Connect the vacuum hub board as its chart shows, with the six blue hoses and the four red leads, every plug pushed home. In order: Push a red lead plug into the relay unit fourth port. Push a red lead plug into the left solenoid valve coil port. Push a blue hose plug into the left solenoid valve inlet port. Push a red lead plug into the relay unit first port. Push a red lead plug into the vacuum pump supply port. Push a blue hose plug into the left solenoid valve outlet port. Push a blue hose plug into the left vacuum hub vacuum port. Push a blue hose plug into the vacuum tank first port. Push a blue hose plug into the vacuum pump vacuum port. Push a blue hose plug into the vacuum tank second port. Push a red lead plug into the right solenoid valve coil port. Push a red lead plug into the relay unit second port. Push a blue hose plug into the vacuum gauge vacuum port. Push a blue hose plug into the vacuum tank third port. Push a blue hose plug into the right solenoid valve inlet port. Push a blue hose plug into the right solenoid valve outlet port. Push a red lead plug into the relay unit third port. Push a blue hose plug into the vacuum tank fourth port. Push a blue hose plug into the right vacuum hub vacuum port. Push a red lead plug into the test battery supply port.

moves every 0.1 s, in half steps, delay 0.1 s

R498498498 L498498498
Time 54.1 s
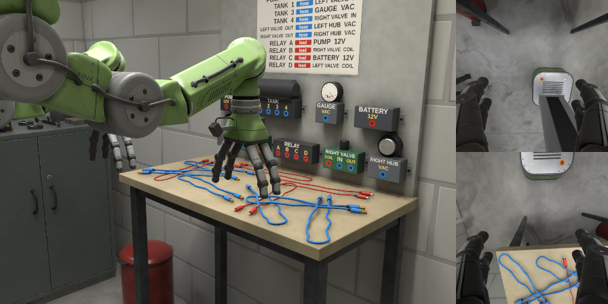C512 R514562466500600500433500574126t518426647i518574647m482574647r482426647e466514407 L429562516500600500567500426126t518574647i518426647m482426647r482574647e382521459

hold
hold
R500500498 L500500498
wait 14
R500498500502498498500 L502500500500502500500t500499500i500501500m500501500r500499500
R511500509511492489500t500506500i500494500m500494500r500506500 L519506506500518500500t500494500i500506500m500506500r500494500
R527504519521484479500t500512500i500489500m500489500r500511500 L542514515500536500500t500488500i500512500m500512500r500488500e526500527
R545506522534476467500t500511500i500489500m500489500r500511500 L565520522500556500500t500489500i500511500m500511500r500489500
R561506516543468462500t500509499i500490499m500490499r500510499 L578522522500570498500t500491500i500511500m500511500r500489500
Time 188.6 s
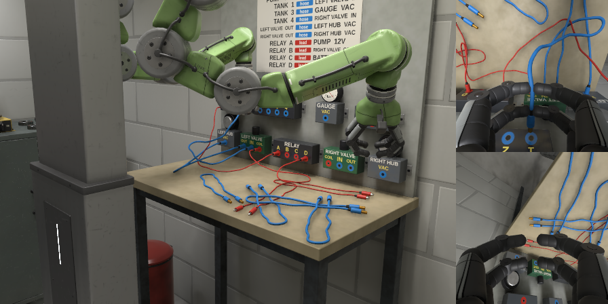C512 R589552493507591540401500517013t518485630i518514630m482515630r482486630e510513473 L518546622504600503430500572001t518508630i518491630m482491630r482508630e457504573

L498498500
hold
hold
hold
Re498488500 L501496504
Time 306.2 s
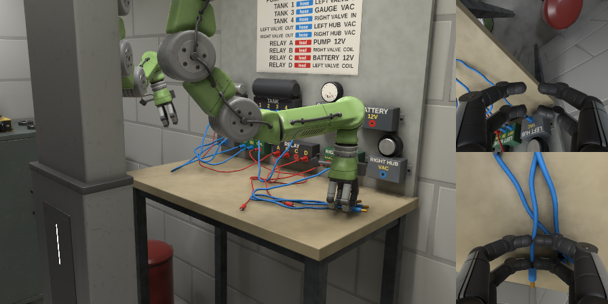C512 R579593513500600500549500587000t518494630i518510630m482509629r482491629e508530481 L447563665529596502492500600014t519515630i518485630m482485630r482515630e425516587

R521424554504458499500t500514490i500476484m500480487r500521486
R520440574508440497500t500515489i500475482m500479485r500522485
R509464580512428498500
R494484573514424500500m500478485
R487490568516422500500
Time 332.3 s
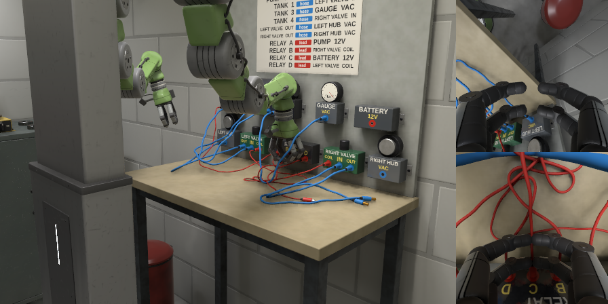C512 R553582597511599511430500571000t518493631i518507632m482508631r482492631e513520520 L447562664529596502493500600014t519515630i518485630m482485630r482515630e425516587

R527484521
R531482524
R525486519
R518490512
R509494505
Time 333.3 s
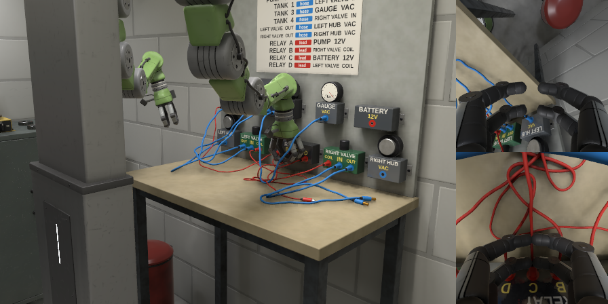C512 R553582597511599511430500571000t518493631i518507632m482508631r482492631e513521520 L448563665529596502493500600014t519515630i518485630m482485630r482515630e425516587

Rm500476482r500524482
R500494498t500511491i500481485m500483487r500517487
R500492498t500501496i500496494m500496495r500504495
R497488494t500493499i500507498m500506499r500494499
R488468485t500492500i500509499m500507500r500493500
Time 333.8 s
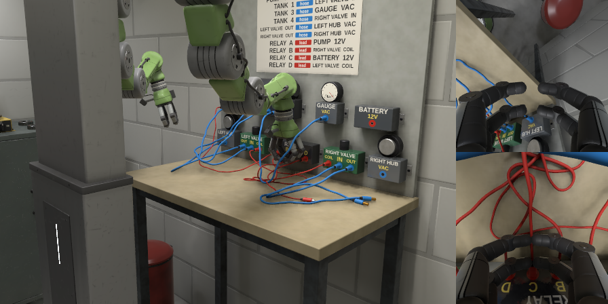C512 R553582597511599511430500571000t518492629i518507630m482509630r482491630e513521520 L448563665529596502493500600014t519515630i518485630m482485630r482515630e425516587

R472448471t500492502i500509501m500507501r500492501
R458428457498500502500t500497501i500504501m500503501r500496501
R451410448495500505500r500499501
R457392453491500507500t500501500r500501500
R471382463491500509500
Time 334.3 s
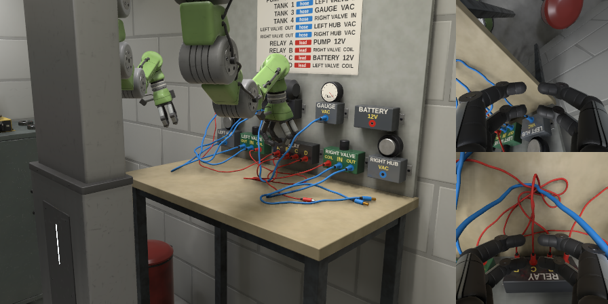C512 R545565588510599510430500571015t518484631i518515630m482515631r482484631e509522513 L447563664529596502493500600014t519515630i518485630m482485630r482515630e425516587

R482376468493502507500
R489382463495504505500
R502426437497512504500
R518476411497518504500
R547512397495518505500
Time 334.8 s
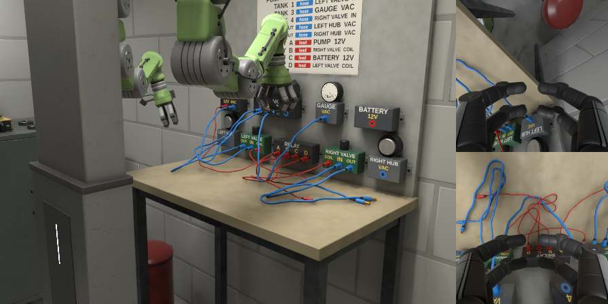C512 R542540577507600507434499575014t518485631i518515630m482515631r482485631e509510511 L447563665529596502493500600014t519515630i518485630m482485630r482515630e425516587

R573524398495514505500
R588530400496510503500
R588532404496510503500
R586532406496510503500
R586534406496510503500
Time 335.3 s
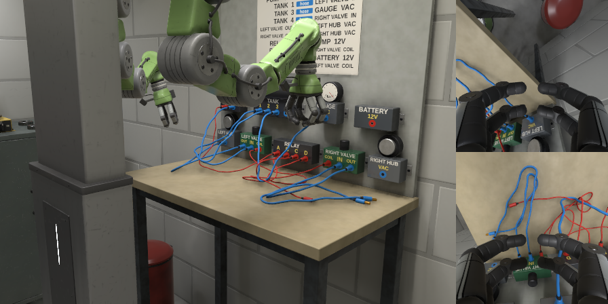C512 R562546552504600504443499582014t518485631i518515630m482515631r482485631e512513498 L448563664529596502493500600014t519515630i518485630m482485630r482515630e425516587

R585548412496510503500
R581566425496510503500
R576586446498508502500
R568602463498508500500
R559610476498508498500
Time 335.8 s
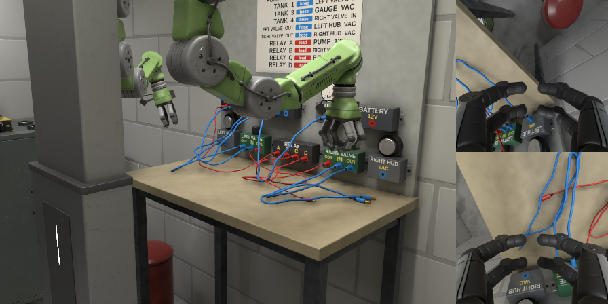C512 R584563535500600501450499586014t518485631i518515630m482515631r482485631e520519493 L447563664529596502493500600014t519515630i518485630m482485630r482515630e425516587

R552608481500508498500
R539592487500506498500
R525570491
R510540497502502498500
R502514498
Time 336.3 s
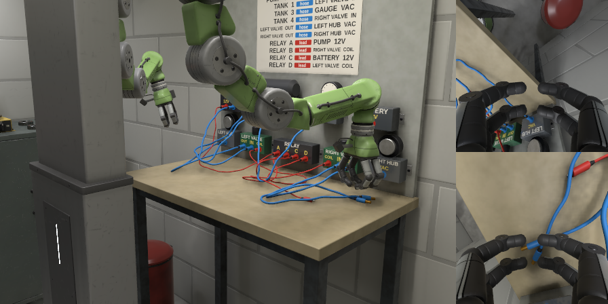C512 R595586531500600500454500589014t518485631i518515630m482515631r482485631e527526493 L448563664529596502493500600014t519515630i518485630m482485630r482515630e425516587

hold
hold
hold
hold
R498500500
hold
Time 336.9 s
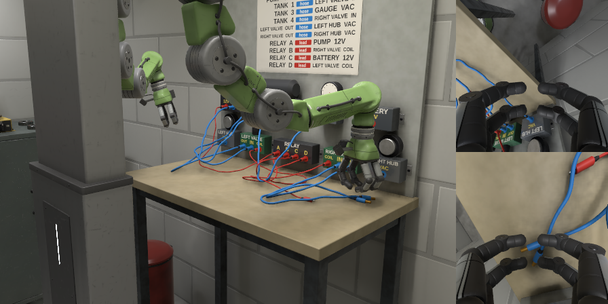C512 R594587531501600501454500589014t518485631i518515630m482515631r482485631e526526493 L448563664529596502493500600014t519515630i518485630m482485630r482515630e425516587

hold
hold
R500504518499508504500t500497500i500502500m500503500r500497500
R504510534497514506500
R510518531495510509500m500502500
R512524515495504511500
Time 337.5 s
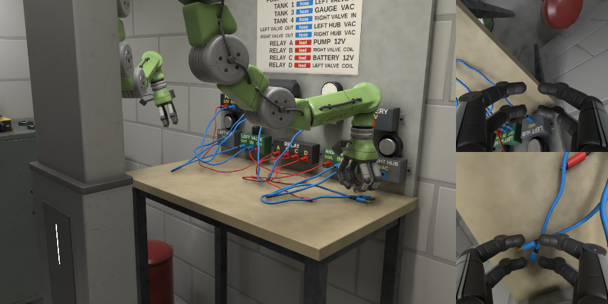C512 R595588535498600499459500591018t518483631i518517630m482517631r482483631e529525496 L447563664529596502493500600014t519515630i518485630m482485630r482515630e425516587

R511524505497500508500
R504522499499500506500
R499518496
R497514494
R493510495
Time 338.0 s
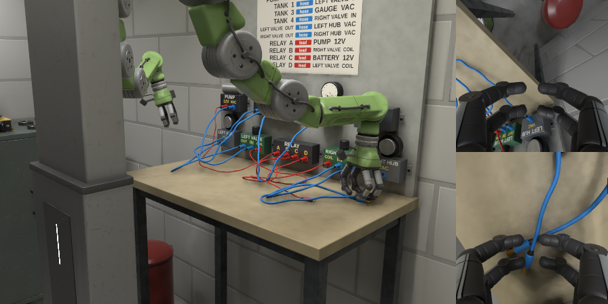C512 R596594537491600496460500592019t518482631i518517630m482518631r482482631e536521500 L448563664529596502493500600014t519515630i518485630m482485630r482515630e425516587

R489508495
R487506496501500496500
R487506496503500492500i500501501
R489506493505500489500i500502502
R489506493505500491500
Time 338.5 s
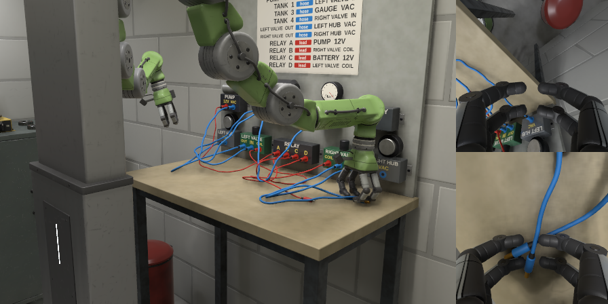C512 R595596537495600497460500592018t518482631i518516629m482518631r482482631e532524498 L448563664529596502493500600014t519515630i518485630m482485630r482515630e425516587

R493504495503500494500
Ri500503502
R497504496i500503503
hold
Ri500504503
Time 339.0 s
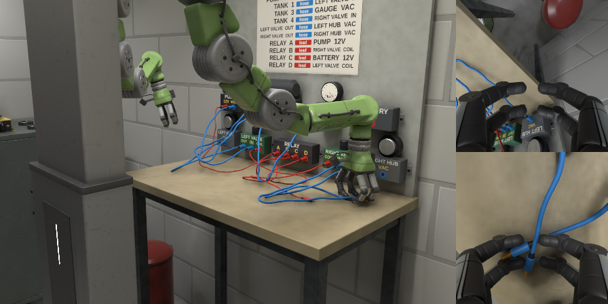C512 R594596536499600500460500592019t518482631i518516629m482518631r482482631e529526496 L447563664529596502493500600014t519515630i518485630m482485630r482515630e425516587

hold
R497504496498500502500t500503500i500500503m500497500r500503500
R499500496495502509500t500505500i500497502m500495500r500505500
R499498496492504517500t500505500i500496501m500495500r500505500
R501498496494502515500t500504500i500495500m500495500r500505500
